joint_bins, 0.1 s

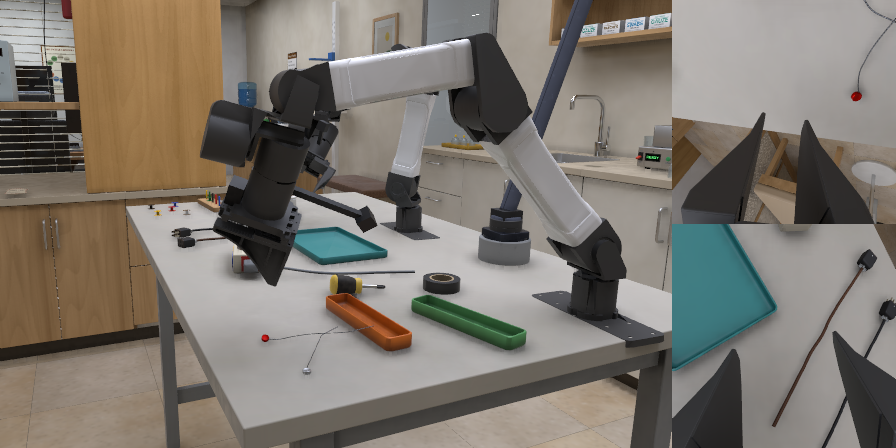R joints -44 -11 130 51 48 60, 320 -357 121, 56 38 -73, 83 -28 49, 75. L joints 5 42 59 65 66 -13, 519 200 81, 20 -42 -88, 40 86 -32, 30. Camera 702 933 307, -34 -92 -21, -94 34 1

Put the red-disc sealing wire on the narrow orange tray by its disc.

128 128 128 128 128 128 255 127 129 134 116 127 136 103
